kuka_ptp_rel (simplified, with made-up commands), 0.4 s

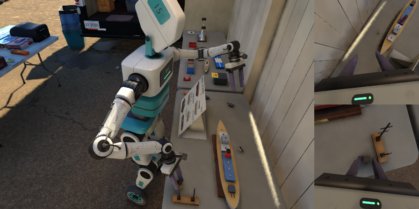R joints -2 75 -35 126 -145 61 62, 357 -358 36, 35 -5 -94, -13 -99 1, 45. L joints 65 51 -41 101 -103 97 4, 539 263 317, 33 -24 -91, -58 -82 0, 70. Torso joints 391. Base. Camera 479 -948 1016, -30 73 -61, 92 38 0

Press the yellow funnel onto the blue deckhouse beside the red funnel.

R: PTP_REL {A1 0.32, A2 -1.47, A3 -0.42, A4 -1.32, A5 -0.57, A6 0.00, A7 -0.84}
R: GRIP(8.5)
